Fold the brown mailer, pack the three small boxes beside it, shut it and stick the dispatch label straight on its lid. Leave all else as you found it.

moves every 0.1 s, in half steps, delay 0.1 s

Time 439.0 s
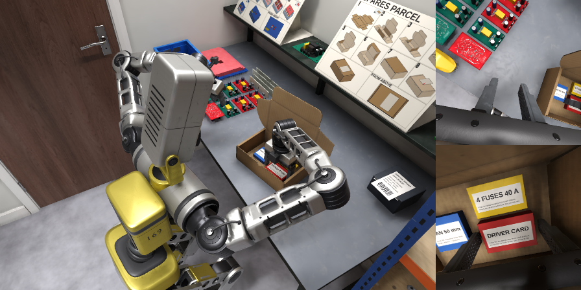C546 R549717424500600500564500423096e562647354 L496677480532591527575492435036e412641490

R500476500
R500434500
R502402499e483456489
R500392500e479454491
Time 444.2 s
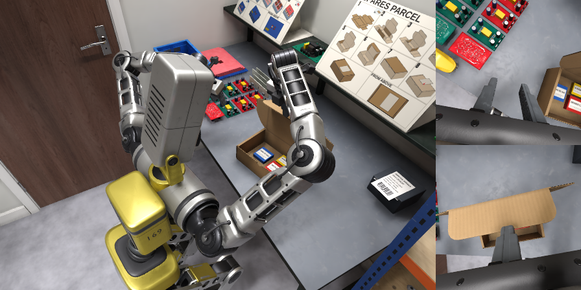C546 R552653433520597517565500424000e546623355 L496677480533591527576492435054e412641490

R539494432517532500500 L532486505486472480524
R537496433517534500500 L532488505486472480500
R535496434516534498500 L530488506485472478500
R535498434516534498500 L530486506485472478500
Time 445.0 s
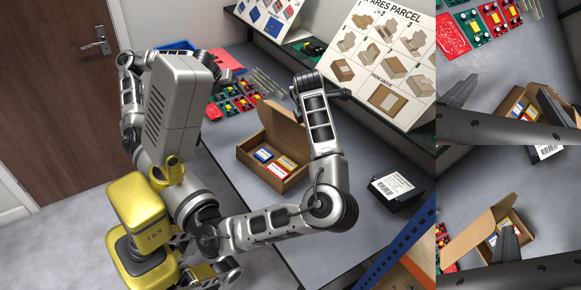C546 R567650408532590529524522405000e550625324 L509671482548584526587458474100e415640491

R531512493524528508540 L530486506485472478500
R530512500524526508540 L531486508486472480500
R533516503524526508531 L531486508486472480500
R534518504524526508500 L531486508487472477500
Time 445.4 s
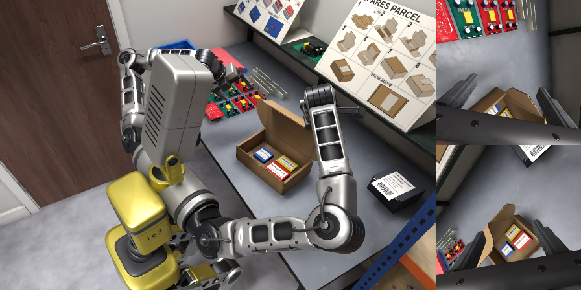C546 R574652405534586537503538408080e552630317 L516668484555579528582443499100e418638490

R534516506526526507500 L530486506487472477500
R533514507526524507500 L529488508485472478500
R534516506524524508500 L529488508485472478500
R534516506524526508500 L529492508486472480500
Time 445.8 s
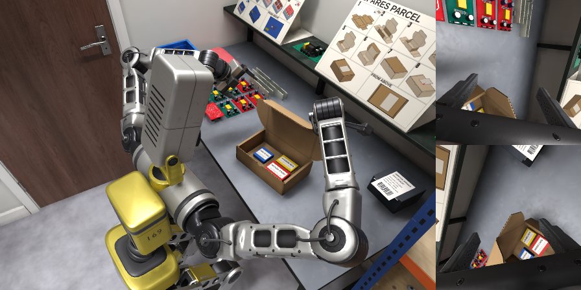C546 R581656406537581546483555418101e554635313 L522665486561572533569431521100e421637490

R534516504526526507500 L536498510487474481500
R534516504526526507500 L545508511490478485500
R534514506527526509500e502512489 L559530516494486489500e550494496
R533516509524524508500 L570548521e559500497
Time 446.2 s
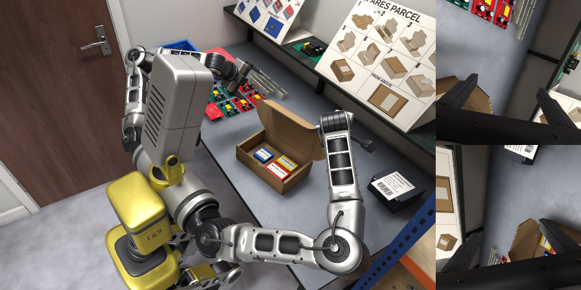C546 R589659407542573553465567435101e555640310 L530665488564567538553426540100e427635489

R533522515522522507500 L548538514
R536532527517518506500 L517516504
R536546546511510502500 L500500500
R534556558504504500500
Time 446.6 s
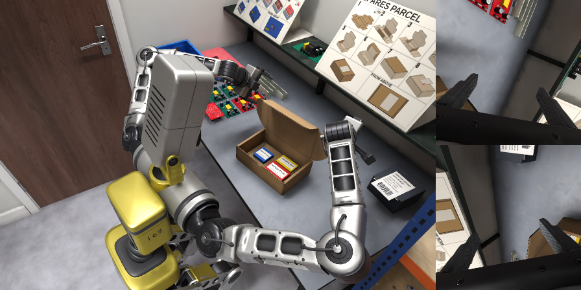C546 R596664411547567557451574454101e557642310 L540672490564566539551425542100e435636489

R520540542
R506512515
R500498500
hold
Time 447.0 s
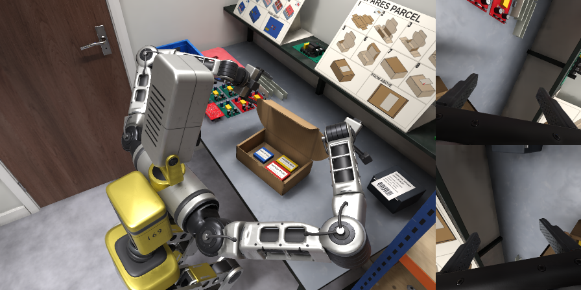C546 R601672419548566558450575456101e560643317 L540672491565566539551425542100e435636489

R498500501 L502500499
R489498506 L508498488500502500500
R482498509500502500500 L516498479
R484498508 L513500482
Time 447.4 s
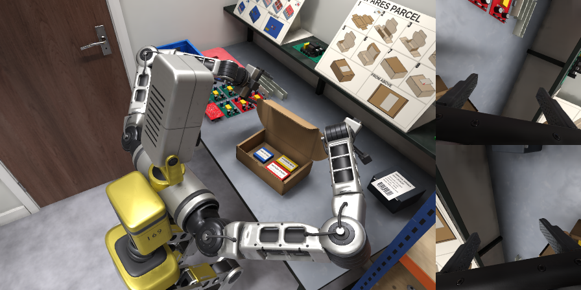C546 R600672420548566558450575456101e560643317 L541672490565566539551425542100e436635489

R491500504 L504500492
R485500495 L491500488
R476500488 L482500479
R464500484e490494480 L477502468
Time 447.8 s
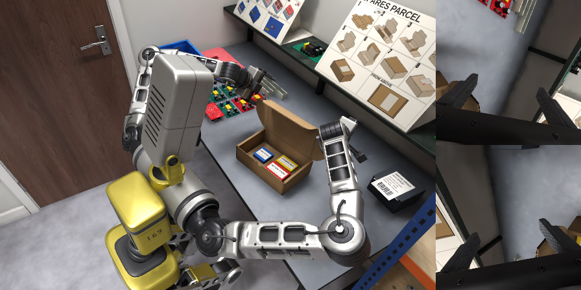C546 R598672420549566557450575456100e559642317 L541672487565566539552425542100e437635488

R456502486 L476502460
R448502492 L482504451
R444504499 L490504446497500499500
R447508507 L497508446
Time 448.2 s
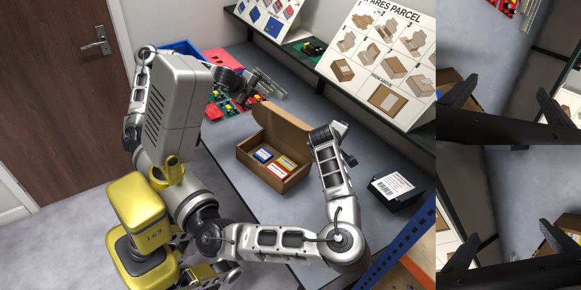C546 R590672416549566557451575456101e557641313 L536672480565566539552425541100e435633488

R453510511501500502500 L503510450
R458508518498494501500 L511510455501506502500
R462506523496486500500 L516508458501514504500e519490489
R467506525497478499500 L518506463501522502500e509496496
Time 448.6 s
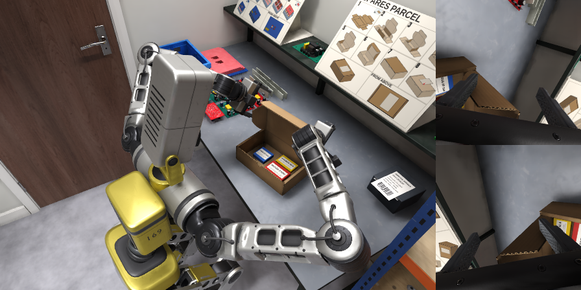C546 R579673418548566558452575454100e557639315 L536673469565566538553425540100e439631485

R472506521501472497494 L514506469502528499494
R472510511502470495500 L506510470505530496500
R473514502504470492484 L496514472507530495488
R474516493504472494500 L488516474505530496500
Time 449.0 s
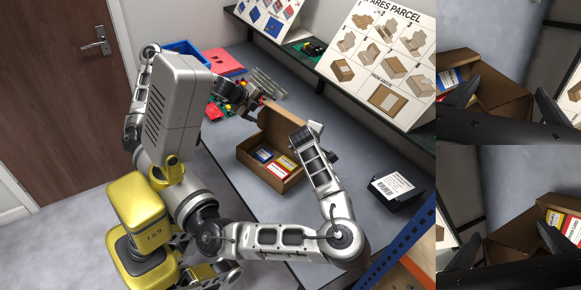C546 R573675422538566565463575445095e558641314 L539675462571566526560425527094e439632486

R472528489503472501491e498528467 L485528476499530498491
R475532484500472506500e498530467 L482532479496528500500
R477536483499472509490e500534470 L478536481493528503490
R480538482498472511500e500534472 L478538482489526504500
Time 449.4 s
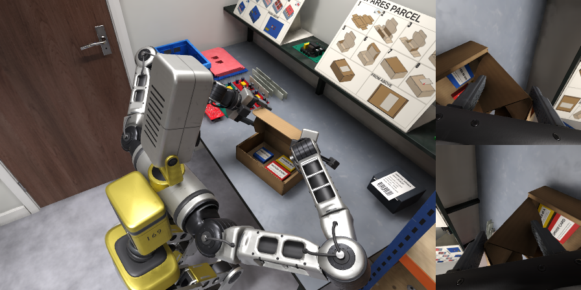C546 R567679420524563574476577441075e558647307 L536679457577563511561422513074e433637490

R480536482499474513488 L477538485485526506488
R485532482498476518500 L480534486483524506500
R487530483497478520492 L481530490481522507493
R490526485494480519500 L484526491482520509500
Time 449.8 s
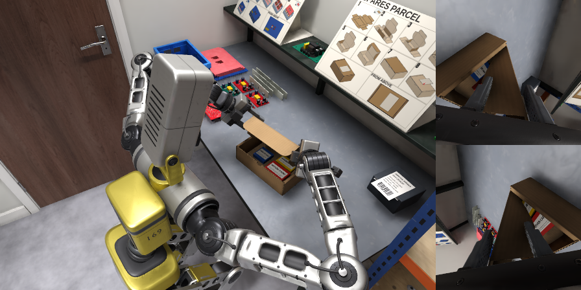C546 R563686416503565576481575436054e558654302 L531686453575565490566425508054e427645494

R491526486494482519495 L485526493482520509494
R491524488495482521500 L485524495480518510500
R493522488495484521500 L486522497480514510500
R500514487497490514500 L490514502487508505500
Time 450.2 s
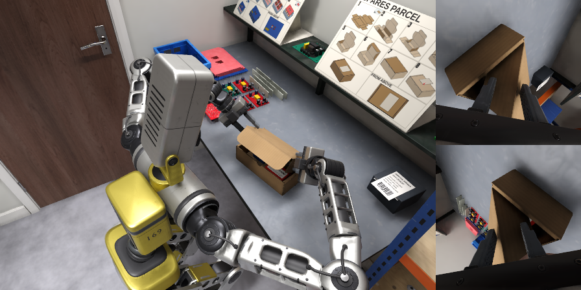C546 R561691413483567572479569431042e559659302 L527691452568567470572431508041e424652497

R505502485498500505500 L491506505494504502500
R508480463489512500500 L496502506
R504458443480522497500 L497502503
R497448448475528496500
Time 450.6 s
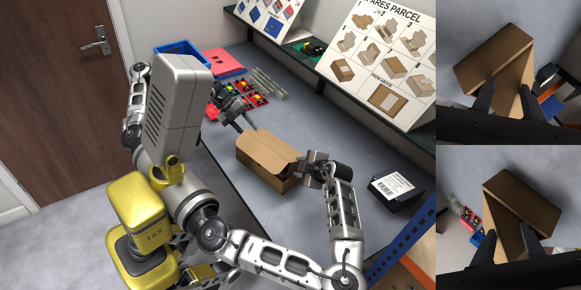C546 R561691408478569569476565428041e558660300 L526693452565566463574433509041e422655498

R489450466475528496500
R482452485475528496500e494448517
R475454501474528495500e497436533
R471456509474528495500e497430544
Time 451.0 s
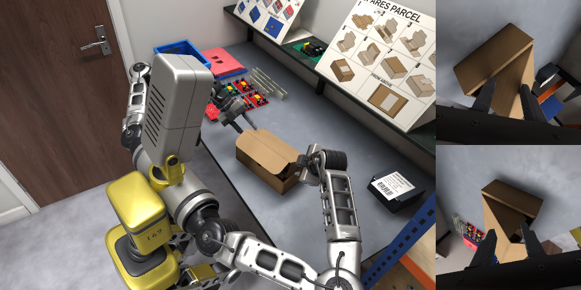C546 R559681400493581559462552424041e555653298 L526693453565567463574433509041e422656498

R470460511475528496539
R463476527475528496500
R455494545475528496500
R448508560475528496500
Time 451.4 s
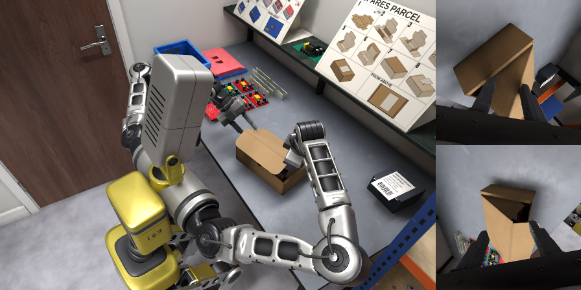C546 R552673403507590542447539425080e554638309 L526693453565567463574433509041e422656498

R445514565475528496500
R444518568477528496500e463436623
R447518563480526497500e456448617
R466510540487516499500
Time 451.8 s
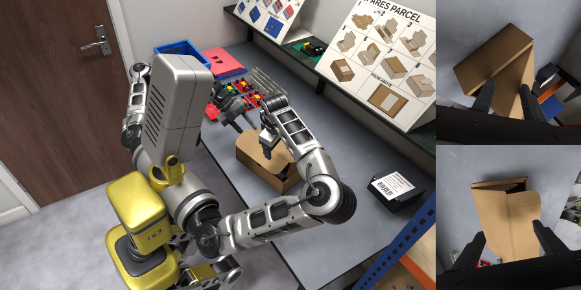C546 R541675416517596522433528431080e549622334 L526693453565567463574433510041e422656498

hold
hold
hold
R497530499
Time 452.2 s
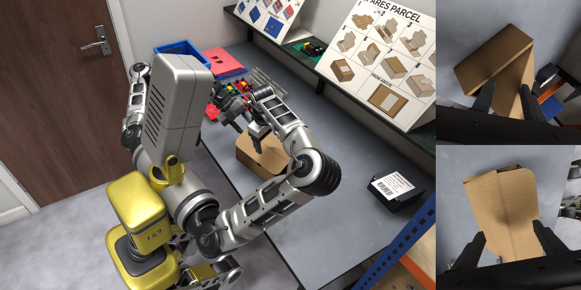C546 R537677421519597515428524435080e545619343 L526693453565567463574433510041e422656498

R497556497
R505560502
R512548510
R518540513
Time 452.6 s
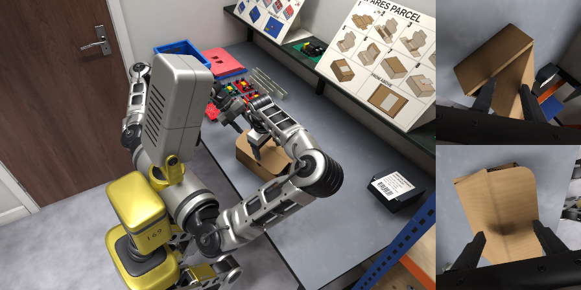C546 R537685421519597515428524435080e547621345 L525693453565567463574433510041e422656498

R521534511
R519520510
R514508510500500500487
R512498510
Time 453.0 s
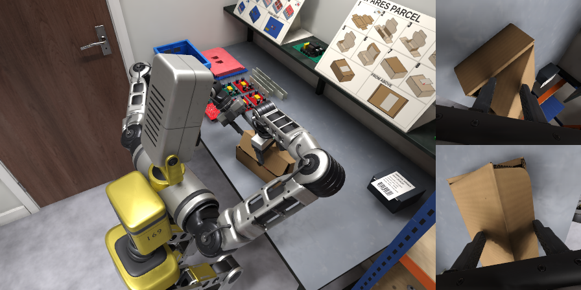C546 R540692424518597515428524435081e550624347 L525693453565567463574433509041e422656498

R509498507500500500497
R507500506
hold
hold
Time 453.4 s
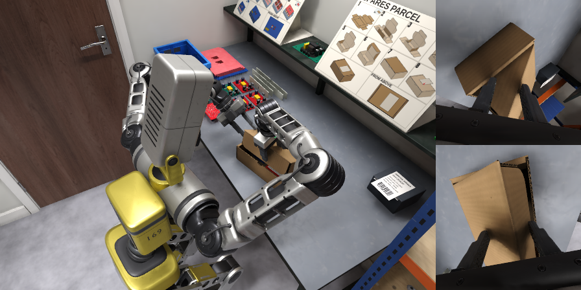C546 R542692425518597515428524435067e550625348 L525693453565567463574433509041e422656498

R501500502500500500490
R501500502500500500490
R500502500500498500492
Re496496500
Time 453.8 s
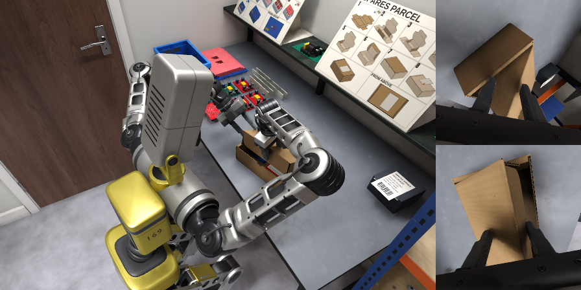C546 R543692426518597515428524435058e550625348 L526693453565567463574433509041e422656498

hold
hold
hold
R497508497 L485476518
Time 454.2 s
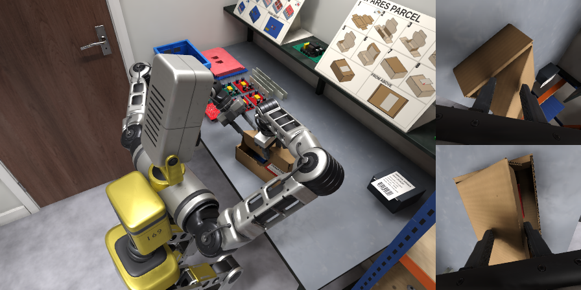C546 R543692426519597516428524435051e549624348 L525693453565567463574433509041e422656498

R493514494500500500504 L472454534
R493518492 L483462534507510506500
R493520492 L506482521513518512500e529478498
R489524489 L516492515516522515500e550472496
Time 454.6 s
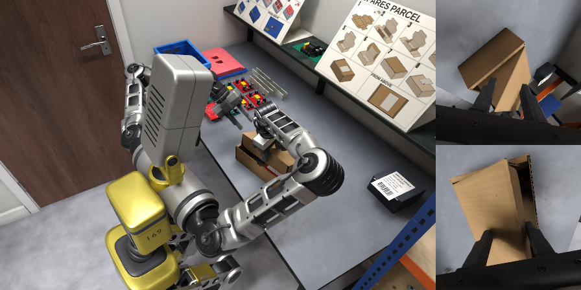C546 R542693425519597517428526435057e549624348 L522687458563568463575434506041e418656497

R487526488498500501531 L516492515518524515500e549472494
R483532483 L514490516516524515500e551478494
R481536484 L514488516516522515500
R486538486 L514490516516522515500
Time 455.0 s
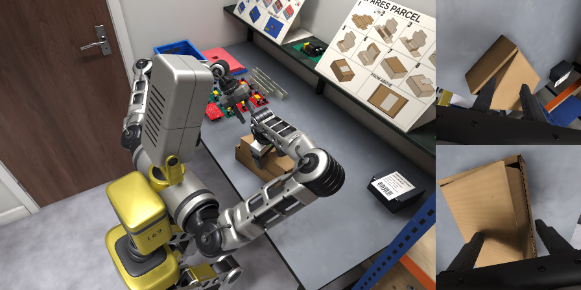C546 R539698423520597517428526435088e550625348 L525685461548579462581443485041e428650496

R493534494 L516490515518522515500
R497522497497500503500 L517490517518522513500
R499510498 L514490516516520513500
L508494510510512509500
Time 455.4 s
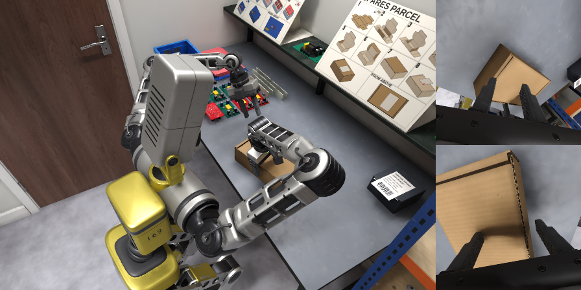C546 R538704421519597516428525435088e551626349 L528682465533588466582455465041e440646494

L503498503503504503500
hold
hold
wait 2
R493462494
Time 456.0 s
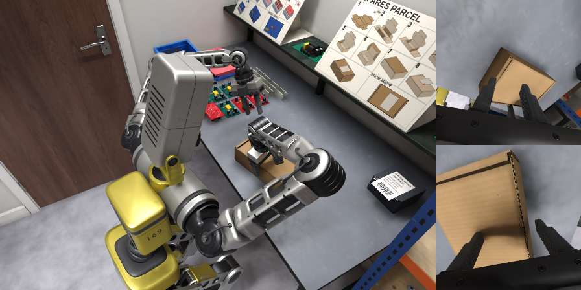C546 R538704421519597516428525435088e551626349 L529681466528591468582460459041e444645492

R495424487500500500460
R519420478506504493460e485476448
R552446468508506486462e491484437
R578474464512508481500
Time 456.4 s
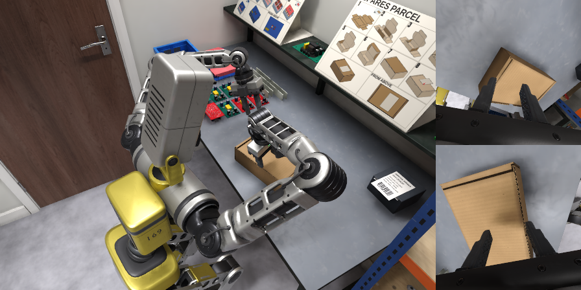C546 R539693418521596518428527436048e549623342 L529681466528591468582460459041e444645492

R593494463513510478500
R599504461515510477500
R598504459515510477500
R598502459514510475500e520546435
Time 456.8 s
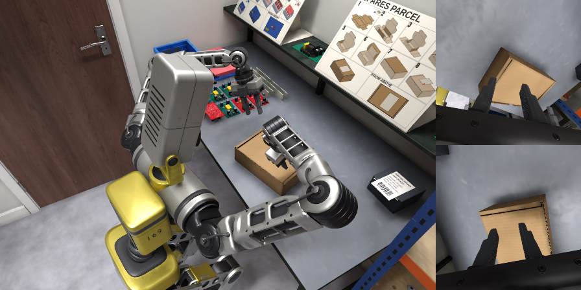C546 R557690410536590525430544444035e551625327 L529681466528591468582460459041e444645492

R599502461514510475500e527562436
R599504461515512477500e526568437
R598502459515512477500e519570442
R598502459514510475500e511566443
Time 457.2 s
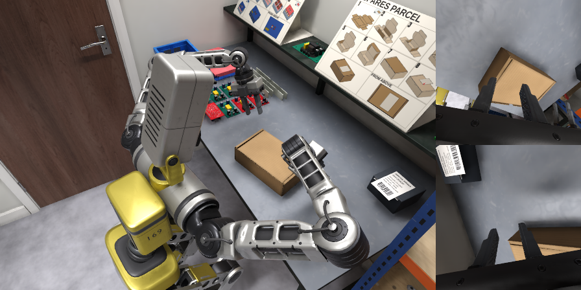C546 R579690402553579531435561456035e555637313 L530681466528591468582460459041e444645492

R598500459516510475500e504566447
R598500459517510477500e500564453
R597500457515512477500
R597500457514512475500
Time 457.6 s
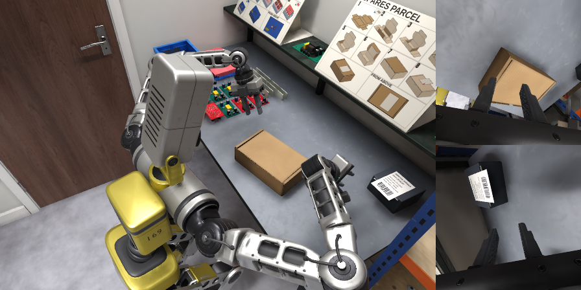C546 R600690393568565535444576468035e557652302 L529682466528591468582460459041e444645492

R590502460515510477500
R555502475510506486500
R518500491
hold
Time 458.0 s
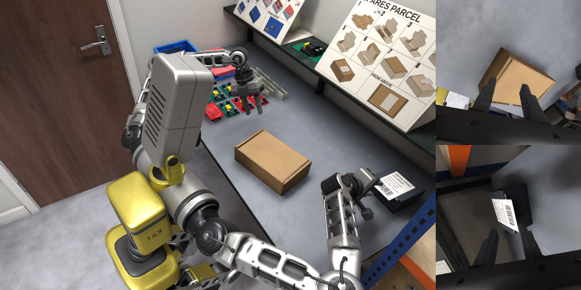C546 R617691385579551535454586480035e555660296 L530681466528591468582460459041e444645492

hold
hold
hold
R499498503
hold
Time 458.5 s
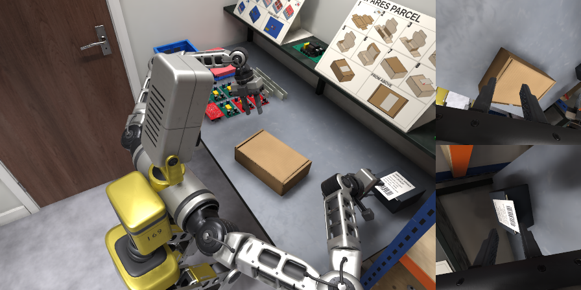C546 R617691385579550535454587480035e555660296 L529681466528591468582460459041e444645492

hold
hold
R523532511
R547558523
R554546525
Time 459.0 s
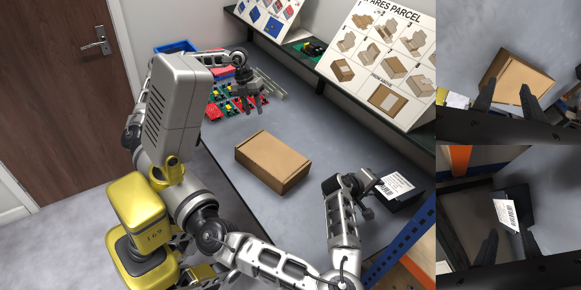C546 R619692386579550535454587480035e556660297 L529681466528591468582460459041e444645492

R546514519
R526498512
hold
hold
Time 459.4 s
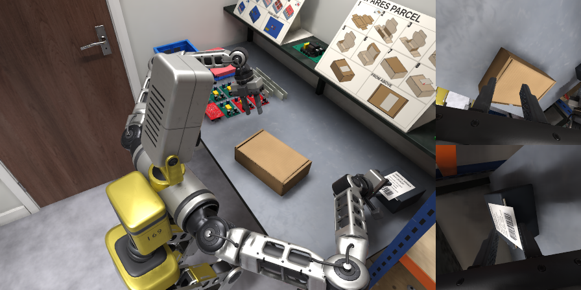C546 R628698390579550535454587480035e560659304 L530681466528591468582460459041e444645492

R500500500500500500465
hold
hold
hold
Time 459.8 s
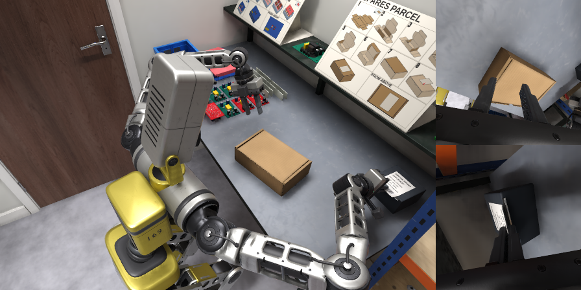C546 R629698391579550535454587480000e560659304 L529681466528591468582460459041e444645492

hold
hold
R499488498
R499468498
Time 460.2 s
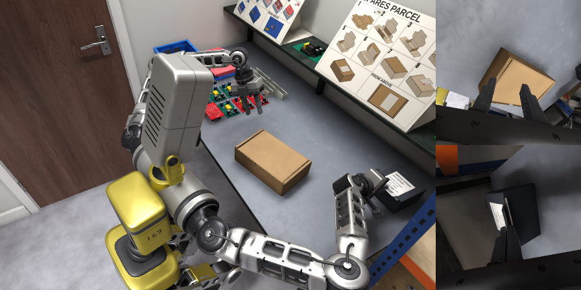C546 R629698391579550535455587480000e560659304 L529681466528591468582460459041e444645492

R499432498
R494410502
R471416515500496500500e492468501
R443436530500492500500e493470505
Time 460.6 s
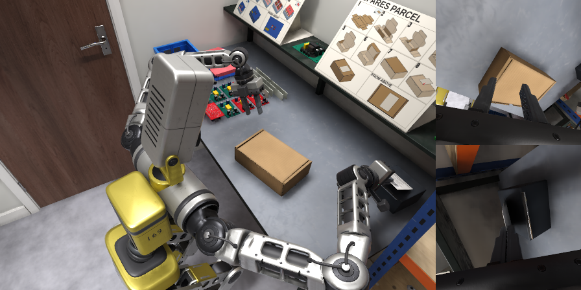C546 R628685390579550535454587480000e559656304 L529681466528591468582460459041e444645492

R422466542500492500500e496476508
R411492548500492500500e501482515
R407500550500490500500e503482518
R405502548500490500500e503478525
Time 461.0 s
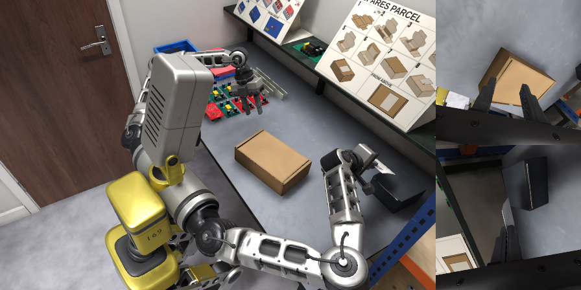C546 R613677399577550540456587477000e558650305 L529681466528591468582460459041e444645492

R405502548500490500500e504474533
R406500550500490500500e504470539
R406500550500488500500
R405502548500488500500
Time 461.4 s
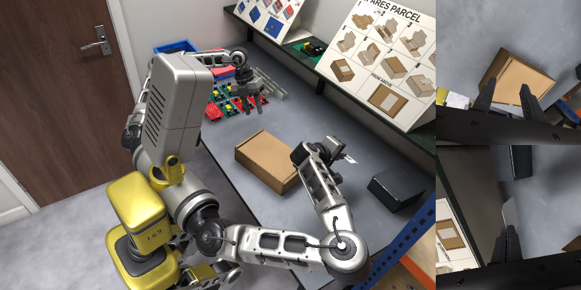C546 R592677409574550546458587474000e559645312 L530681466528591468582460459041e444645492

R405504548501490502500
R406502550499490503500e495462568 L502502495498500501460
R406500550498490501500e491458574 L524516467493502509500
R405500548500490500500e486462578 L542526442487504516500
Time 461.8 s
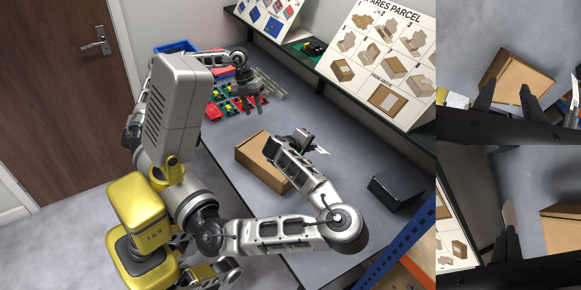C546 R572677420570550551459587471000e559638325 L530682466528591468582460459032e444645492

R407504548500490500500e483468581 L534522453
R412502546500490500500e479472576 L511508483497502503500
R443500530500492500500
R480500510
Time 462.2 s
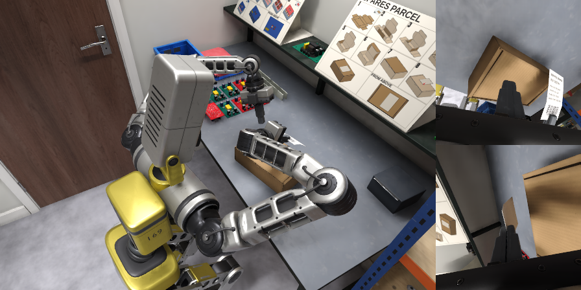C546 R551678430566550556462587468000e555631342 L536685457520590462584464459000e454645489

R500500500
hold
hold
hold
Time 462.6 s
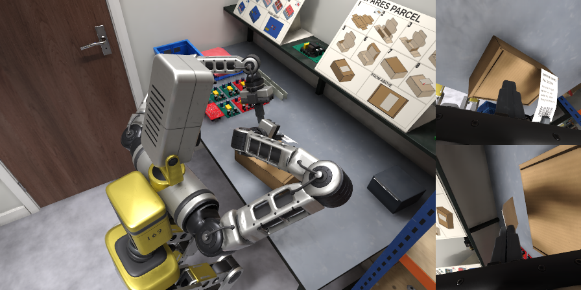C546 R549678431565550557462587467000e555630344 L536685457520590462584464459000e454645489

R502500499
hold
R502500499
hold
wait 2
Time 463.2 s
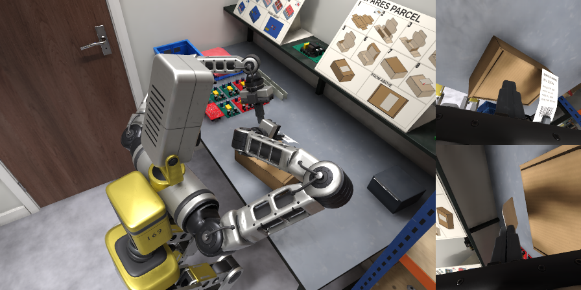C546 R549678431565550557462587467000e555630344 L536685457520590462584464459000e454645489

R486518486
R471536473
R467542470499500503500
R472540476496500506500 L505502496
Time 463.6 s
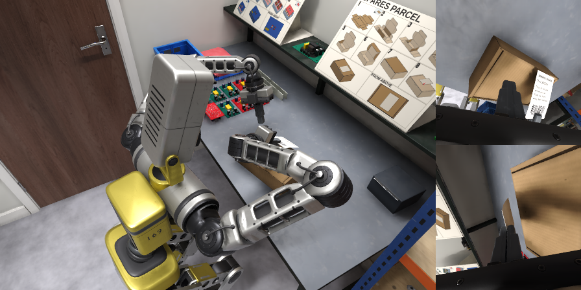C546 R545682427565550557462586467000e555631345 L536685457520590462584464459000e454645489

R477544479492500507500 L523514470
R480548482492500507500e501508521 L542528442
R486552486492502507500e502510523 L553536425
R491548493494500507500e506516521 L551534430
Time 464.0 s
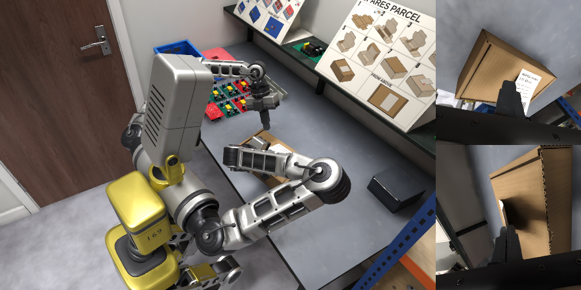C546 R541692423562556555458583463000e556632348 L542689449520590462584464459000e459646487

R495530498 L531520456
R497510499499500503500
hold
hold
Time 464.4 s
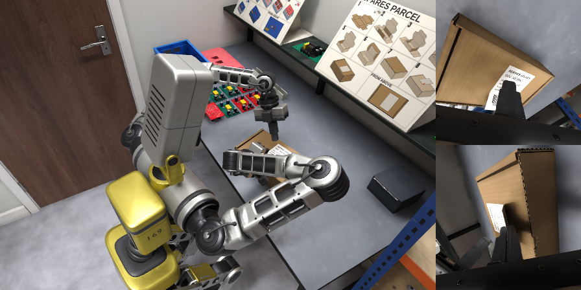C546 R539698422561559553456581461000e557635351 L547693442520590462584464459000e467647483

L523518466
L543534437e549506465
R502500499 L532542449
R502500499502500499514 L511534483
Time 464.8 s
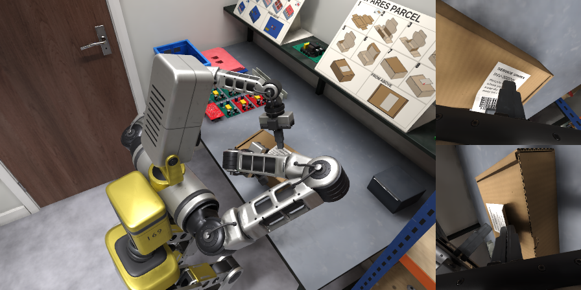C546 R540698422561559553455581461000e557635351 L553697433520590462584464459000e472647479

R501498502502500499508 L500522500
R500500500500500500500
L498508501
R500500500
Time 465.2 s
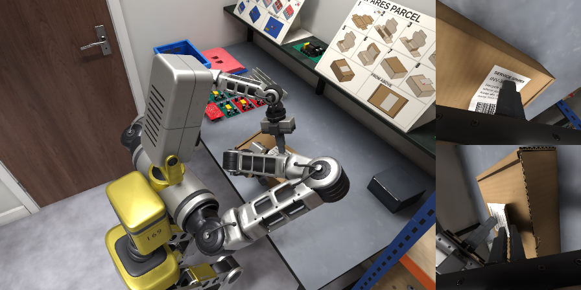C546 R540697422561559553456581461006e557635351 L553700433521590462584464459000e474649478

R492492495
R484480485498500501500
R475472477494500507500
R479472474490500512500 L501506502
